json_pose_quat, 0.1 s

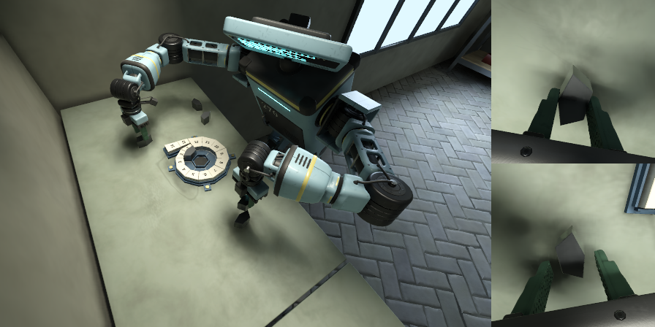R 579 -331 64, 1 0 -100, -13 99 0, 51. L 458 202 116, 1 -1 -100, 3 100 -1, 33. Base. Camera 746 449 768, -46 -43 -78, -75 65 8
{"right": {"position": [0.579, -0.331, 0.064], "rotation": [0.003, -0.064, 0.998, 0.000], "gripper": 0.051}, "left": {"position": [0.458, 0.202, 0.116], "rotation": [0.003, 0.013, 1.000, -0.003], "gripper": 0.033}, "base": [0.000, 0.000, 0.000]}

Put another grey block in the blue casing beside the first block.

{"right": {"position": [0.578, -0.332, 0.063]}, "left": {"position": [0.466, 0.139, 0.116], "rotation": [-0.002, -0.139, 0.990, -0.007], "gripper": 0.000}}
